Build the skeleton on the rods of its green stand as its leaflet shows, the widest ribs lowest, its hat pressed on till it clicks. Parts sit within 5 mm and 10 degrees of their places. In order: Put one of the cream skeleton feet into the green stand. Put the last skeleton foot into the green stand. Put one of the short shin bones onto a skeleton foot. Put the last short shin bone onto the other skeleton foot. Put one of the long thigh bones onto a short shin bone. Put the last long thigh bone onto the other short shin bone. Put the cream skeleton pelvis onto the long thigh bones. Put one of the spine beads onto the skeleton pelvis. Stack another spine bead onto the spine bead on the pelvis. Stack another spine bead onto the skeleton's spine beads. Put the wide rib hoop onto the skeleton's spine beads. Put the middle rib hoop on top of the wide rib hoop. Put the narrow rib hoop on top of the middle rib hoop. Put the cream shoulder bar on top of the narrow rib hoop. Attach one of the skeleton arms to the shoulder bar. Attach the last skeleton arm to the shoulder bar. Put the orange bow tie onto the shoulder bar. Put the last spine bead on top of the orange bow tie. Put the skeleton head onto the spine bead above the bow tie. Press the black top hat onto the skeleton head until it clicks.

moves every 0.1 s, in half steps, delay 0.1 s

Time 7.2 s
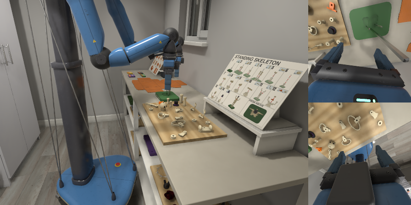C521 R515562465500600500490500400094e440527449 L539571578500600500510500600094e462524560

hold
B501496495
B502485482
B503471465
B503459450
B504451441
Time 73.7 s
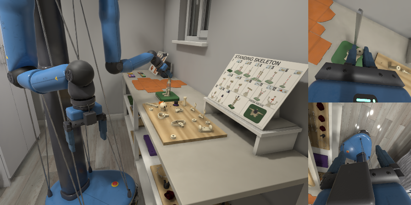C521 R445588376500600500426500432094e377541415 L528576587561568540554500416022e441543503

hold
hold
L500508500
L500518500
L500534500
L500544500
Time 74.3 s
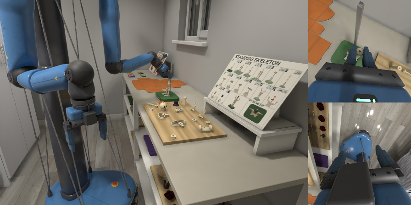C521 R445588376500600500426500432094e377541415 L528578587561568540554500416022e441543502

L500540500
L498528500
L498518500
L500510500500500500510
L500504500500500500509
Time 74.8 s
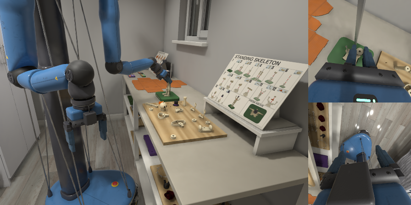C521 R445588376500600500426500432094e377541415 L528587587561568540554500416022e441543502

hold
L500500500
hold
hold
hold
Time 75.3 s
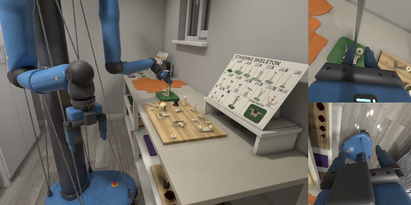C521 R445588376499600500426500432094e377541415 L528588587561568540554500416031e441543502

hold
L500490500
L500478500
L500464500
L498456498498502500500
L491460485496506502500
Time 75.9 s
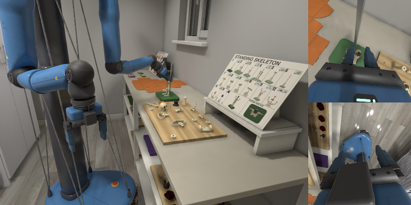C521 R445588376499600500426500432094e377541415 L528582587561568539554500416031e441543502

L485468469494510503509
L481484446492520503500
L483498427490528503500
L510506419492532501500
L540512418494534501500
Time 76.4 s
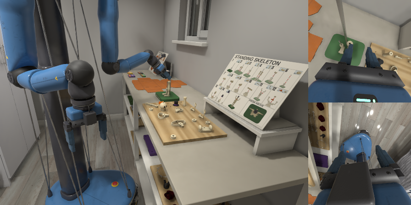C521 R445588376500600500426500432094e377541415 L524577573565572524539495408040e437543498

L559518420496534500500
L567520421496534498500
L565522421498534500500
L555522426500534500500
L534522438502536498500
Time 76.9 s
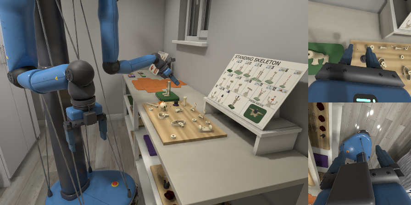C521 R445588376499600500426500432094e377541415 L540582551568573500508493401040e438543500

L514522452504538498500
L495522470504536496500
L485518485503534492500
L487518493505528491500
L495518494505522493500
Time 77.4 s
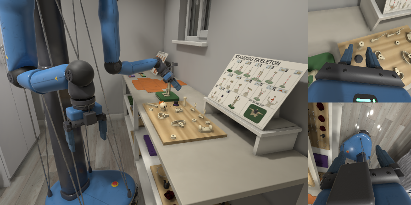C521 R445588376500600500426500432094e377541415 L541588542569570480475497403040e440543502

L503516494504514496500
L508514495502508496500
L508512495500504498500
L506506497
hold
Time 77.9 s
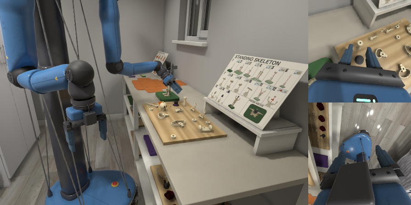C521 R445588376500600500426500432094e376541415 L542592540569568475465500406040e442543503

L500500500
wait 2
L504504498
L510510495
L521520490
L529530487
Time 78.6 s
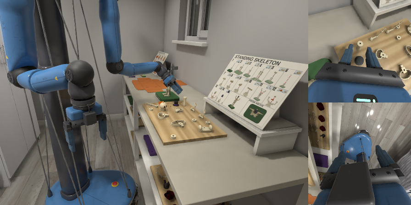C521 R445588376500600500426500432094e377541415 L543593540569568475465500406040e442543504

L531532487
L529528487
L521522492
L514514495
L508508497
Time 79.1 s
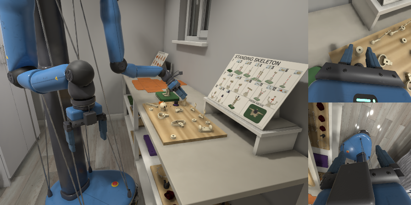C521 R445588376499600500426500432094e376541415 L551601537569568475465500406040e447543507

L506504497
hold
hold
L500500502500500500460
hold
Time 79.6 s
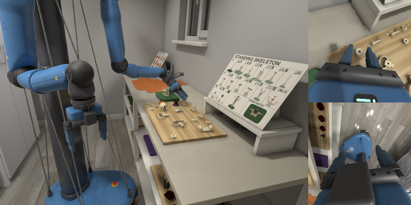C521 R445588376500600500426500432094e377541415 L552602536569568475465500406040e448543507

hold
hold
hold
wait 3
L500490500
L500478500
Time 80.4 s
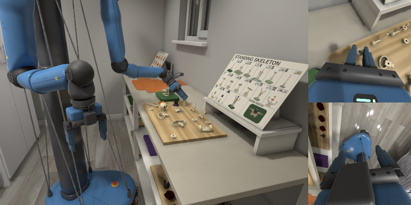C521 R445588376500600500426500432094e377541415 L552602536569568475465500406022e448543507

L498464500
L494452505
L478452526502506502500
L461460550504512504500
L448466565504514504500
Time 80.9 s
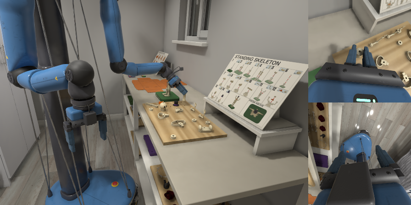C521 R445588376499600500426500432094e377541415 L550592539568569474464501407022e447543507

L441468572502514504500
L441470580500512504500
L444470584498512504500
L446470586494510505500
L446470588492508503500
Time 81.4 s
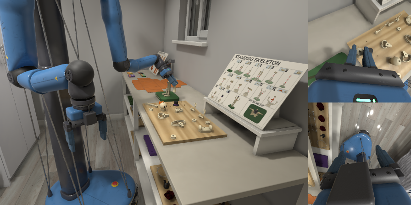C521 R445588376500600500426500432094e377541415 L535583559562571467453501412022e450542514

L442468584494510501500
L437468578498512500500
L434472571500514498500
L437476560502516496500
L457482552501514494500
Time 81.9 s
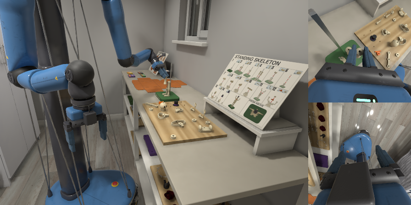C521 R445588376500600500426500432094e377541415 L519575581559570458444498417022e453538532

L478488544501512494500
L499496530
L512500517
L513500507
L508500501
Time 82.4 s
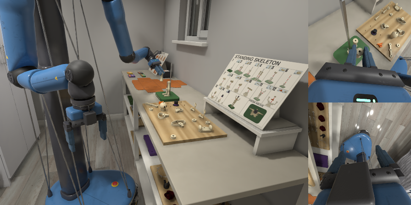C521 R445588377500600500426500432094e376541415 L514573591558568454437501422022e454533542

L504500500
hold
hold
L508500503
L517500506
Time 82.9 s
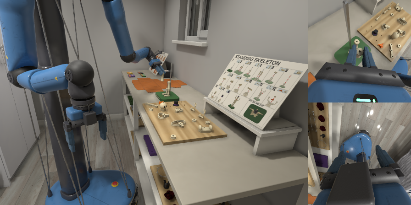C521 R445588376500600500426500432094e377541415 L515573591558568454437501422022e455533543

L525500510
L531500511
L531500511502502500500
L529500511
L521504508500500500500
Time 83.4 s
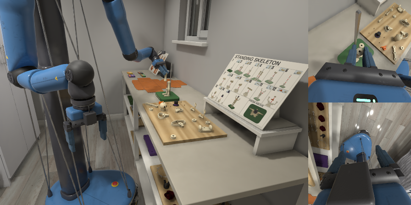C521 R445588376500600500426500432094e376541415 L522573594557568454437501423022e459530547

L513506505
L506510501
L502512500
L498510500
L498506500
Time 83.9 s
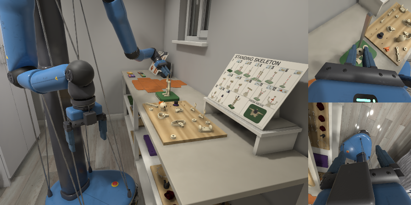C521 R445588376500600500426500432094e377541415 L525575595557568454437501423022e461528549

L500502502
hold
L500500500
hold
hold
L500508500
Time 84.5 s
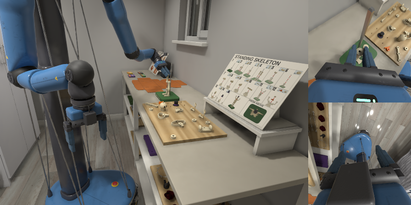C521 R445588376500600500426500432094e377541415 L525576595557568454437501423022e461528549

L500518500
L500534500
L500544500
L500540500
L498528500
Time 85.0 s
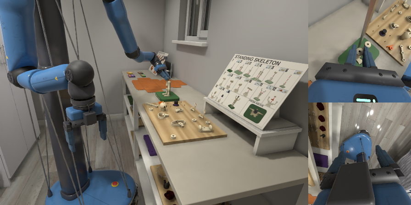C521 R445588376500600500426500432094e377541415 L525584595557568454437501423022e461527550

L500518500
L500510500500500500510
L500502500500500500509
hold
hold
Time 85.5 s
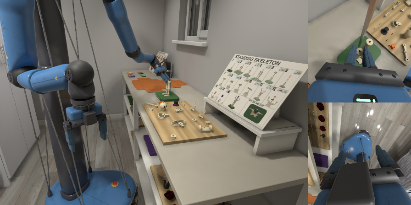C521 R445588376500600500426500432094e377541415 L525588595557568454437501423022e462526551

hold
hold
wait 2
L494494505
L489486509
L479476516
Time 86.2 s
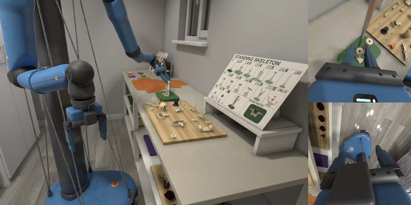C521 R445588376499600500426500432094e377541415 L525587596557568454437501423031e462526551

L474468521
L476470518
L481478514
L489488507
L496494504
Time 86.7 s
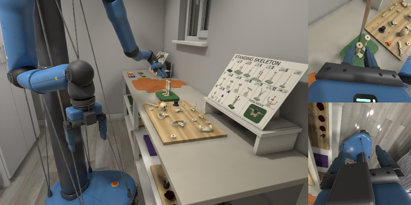C521 R445588376500600500426500432094e377541415 L519580600557568454437501422031e459526553

L498496502
hold
L500500500
hold
B500499500
B504494505
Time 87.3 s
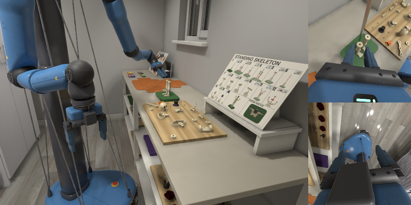C521 R445588376500600500426500432094e377541415 L519580601557568454437501423031e459526553

B511485514
B519474524
B526465532
B531458539
B535454544
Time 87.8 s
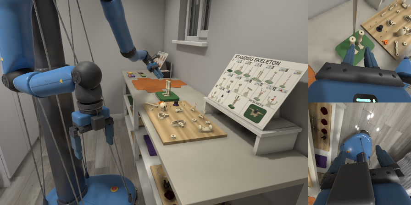C521 R455588366500600500432500426094e382541401 L510580595561568459443501418031e455526545

B537452547
B537452547
B535455544
B531460539
B526466533
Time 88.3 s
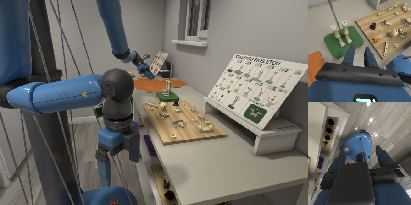C521 R480588344499600500446500416094e401541368 L494579580567568470458501409031e449526521

B519474524
B511485515
hold
hold
L497504506
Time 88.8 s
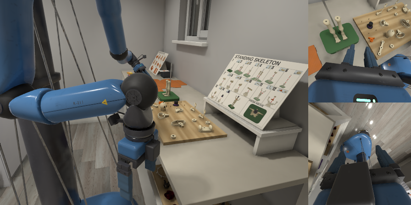C521 R490588338499600500451500413094e412541354 L489579574569568475464501407031e447526511

hold
hold
hold
hold
hold
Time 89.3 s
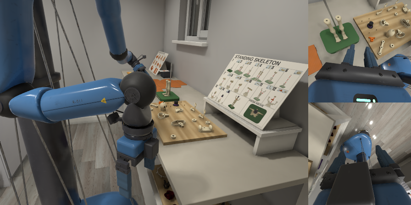C521 R490588338499600500451500413094e412541354 L489579574569568474464501407031e447526511

hold
L506502497502506500500
L515504489506512501500
L528506479512520503500
L537510470516528502500
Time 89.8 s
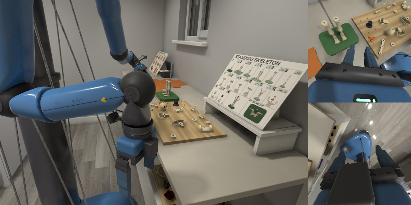C521 R489588339500600500451500413094e412541354 L491580573567569472458504409031e448526510

L548514459520540502500
L556516452522548504500
L559518446524554502500
L557518444524556502540
L555516440524556502540
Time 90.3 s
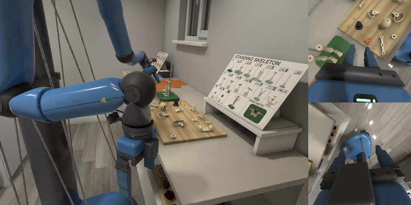C521 R489588339500600500451500413094e412541354 L505585560551577462424519438031e456528506

L552516439524556500540
L550516437522558498540
L548516437520558498540
L544516435520558500527
L542516436518560500500
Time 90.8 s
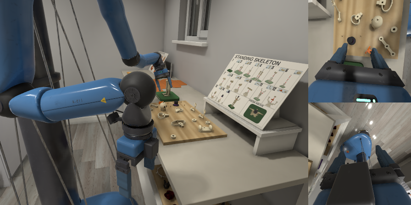C521 R489588338499600500451500413094e412541354 L519589543528586458404528492071e466531498

L540516434516560498500
L538514434516558498500
L534516432516558498500
L530516431516560498500
L528516431514560499500
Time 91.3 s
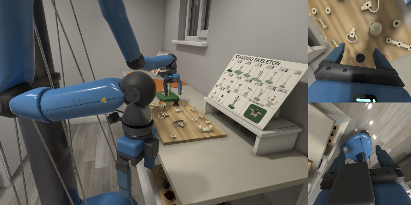C521 R489588338499600500451500413094e412541354 L529594524506593463417525550086e472534488

L528516431514560501500
L526516431514560501500
L523516429512560501500
L519516430512560501500
L520512434512560501500
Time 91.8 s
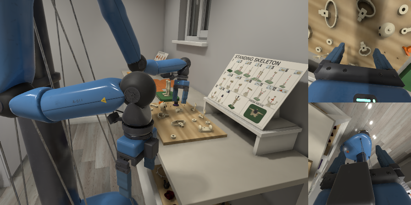C521 R489588338499600500451500413094e412541354 L536599505488597478459515590086e476536477

L520510436510562503500
L522510436510562503500
L524508437510560503500
L524504439510562503500
L526500441510562503500
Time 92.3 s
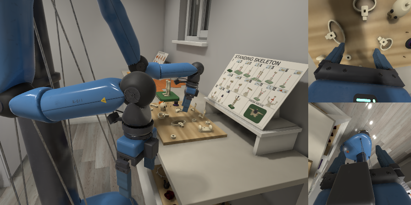C521 R489588338499600500451500413094e412541354 L542601487478598500517504598086e478537467

L528500441511560505500
L530498441511562505500
L534494440511562505500
L538492440511560507500
L538490438511558507500
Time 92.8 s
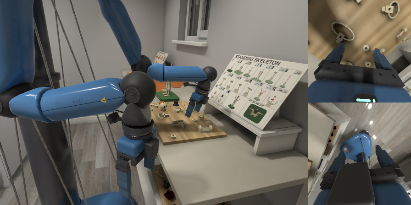C521 R489588338499600500451500413094e412541354 L551601471480595523570497572086e483536458

L534490440511552505500
L531490445511548505500
L527490449509544507500
L525492451509542507500
L522498456509538505500
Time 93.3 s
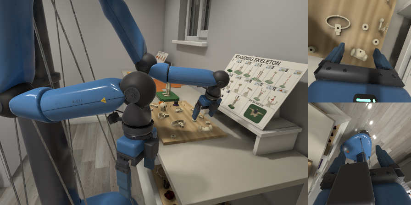C521 R489588338499600500451500413094e412541354 L560598455489591540595498531086e488533449

L516500460508532503500
L511504473506524503500
L509508485502516504500
L504510496500510502500
L500506500500504500500
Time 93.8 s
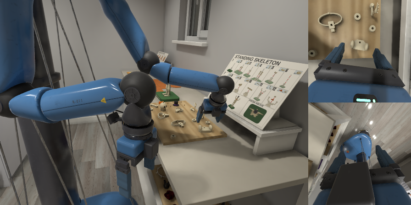C521 R489588338499600500451500413094e412541354 L564599447496588547600500507086e491530443

L498504502
hold
hold
hold
L500504502
L501514506
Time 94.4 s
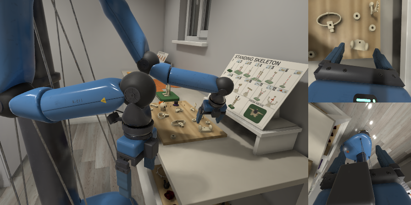C521 R489588338499600500451500413094e412541354 L564600448497588547600500506086e491530443

L499526510
L498536516
L500538518
L500536518
L499526514
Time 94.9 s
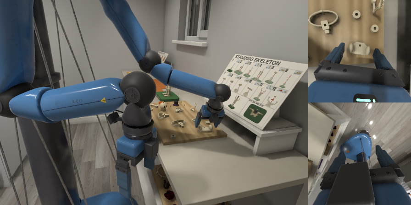C521 R489588338500600500451500413094e412541354 L563609451497588547600500506086e493529444

L499518508
L500510504
L500506504
L500502502
hold
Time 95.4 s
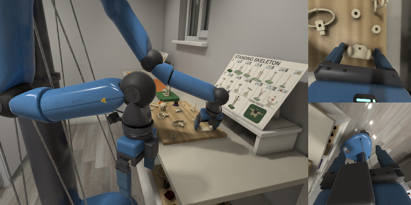C521 R489588338499600500451500413094e412541354 L563613453497588547600500506086e495528444

L500500500500500498460
L500500500500500498460
L500498500500500500460
hold
L500500500500500500460
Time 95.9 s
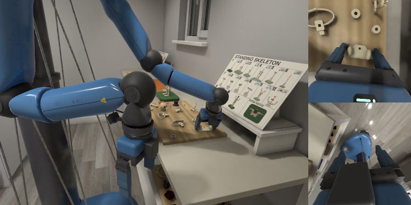C521 R489588338499600500451500413094e412541354 L563613453497588547600500506074e494529444

L498500500500500500460
L498500500500500500490
L500500500500500500490
L500500500500500500490
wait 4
L500494500
L500488500
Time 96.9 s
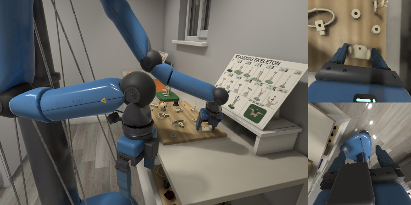C521 R489588338499600500451500413094e412541354 L563613453497588547600500506069e494529444

L500474502500496500500
L503462506498492498500
L508460519497478492500
L511464533495464486500
L514466539494456482500
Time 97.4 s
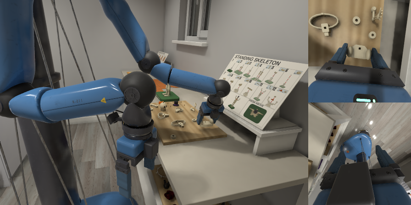C521 R489588338500600500451500413094e412541354 L565604456496589545598495518069e492530446

L514466543494450482500
L515464547492446483500
L513462551492444481500
L511460555494442480500
L509460555494440480500
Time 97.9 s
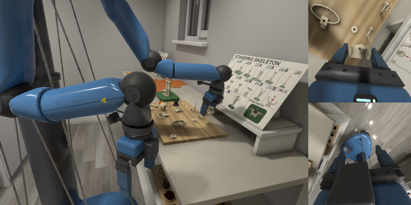C521 R489588338499600500451500413094e412541354 L568595469492593535575483564069e494530453

L508460558492438481500
L506462560492440481500
L506464560494440482500
L504464560494438482500
L500464562494438482500
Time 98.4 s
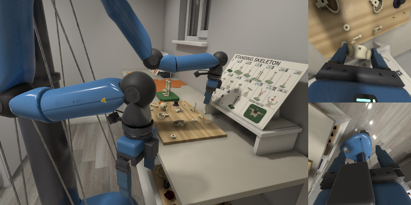C521 R489588338499600500451500413094e412541354 L571584485492597523523479595069e496529462

L498466562492440483500
L496468565492440485500
L496468565492438485500
L494468565492438485500
L490468565493438487500
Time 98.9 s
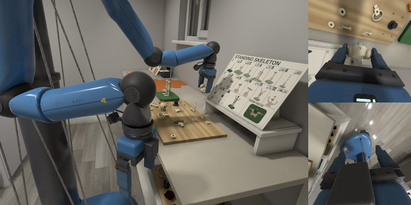C521 R489588338499600500451500413094e412541354 L570575503497599513462487592069e496527471

L488470565493438487500
L488470567493438487500
L484470568493438487500
L482470566493438487500
L480472566491438487500
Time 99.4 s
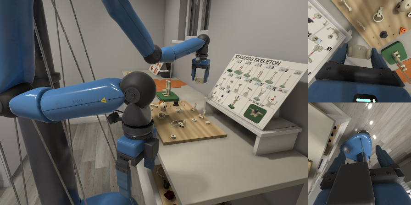C521 R489588338499600500451500413094e412541354 L566567522504600505416501554069e495525481

L478472568491438487500
L474472567491440487500
L470472567489440489500
L468474567489438489500
L466474566489438487500
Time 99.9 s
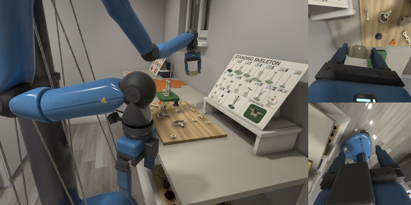C521 R489588338499600500451500413094e412541354 L560559540515599501401515497069e491524491

L464474566489440487500
L460476566487440489500
L456478565487440487500
L454478563487440487500
L452480561485440487500
